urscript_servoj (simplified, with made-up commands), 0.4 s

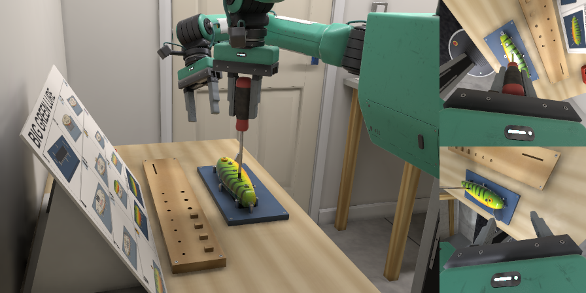R joints 102 66 -97 116 -64 68 -164, 513 -240 112, 0 50 -86, 50 -75 -44, 70. L joints 130 14 -114 105 125 -70 127, 490 -17 177, 0 0 -100, 78 -62 0, 29. Torso joints 570. Base. Camera 747 725 387, -26 -90 -34, -96 27 3
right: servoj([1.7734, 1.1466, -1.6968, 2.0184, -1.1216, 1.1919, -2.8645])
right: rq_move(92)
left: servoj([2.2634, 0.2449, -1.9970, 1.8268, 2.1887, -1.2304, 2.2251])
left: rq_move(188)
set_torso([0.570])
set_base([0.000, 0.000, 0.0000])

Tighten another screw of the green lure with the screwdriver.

right: servoj([1.7745, 1.1462, -1.6961, 2.0174, -1.1201, 1.1936, -2.8645])
left: servoj([2.1360, 0.2963, -1.8539, 1.8329, 2.0693, -1.3416, 1.3813])
left: rq_move(212)
set_torso([0.569])
set_base([0.000, 0.000, 0.0002])
